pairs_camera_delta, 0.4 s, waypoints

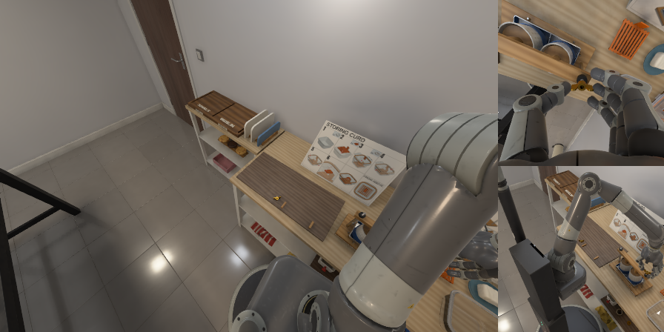R 644 312 553, 1 63 78, 92 29 -25, 39, tips 0 -30 176, 30 25 177, 0 32 179, -30 24 177. Base. Camera 836, 0 -61 -79

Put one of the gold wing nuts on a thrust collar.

position x=+0 y=+6 z=+7 rotation rx=+0.0 ry=+0.1 rz=+0.0 grip=-3 thumb thumb_x=+0 thumb_y=-1 thumb_z=+0 index index_x=+0 index_y=+0 index_z=+0 middle middle_x=+0 middle_y=-1 middle_z=+0 ring ring_x=+0 ring_y=+0 ring_z=+0 | base forward=+0 left=+0 turn_left=+0.0
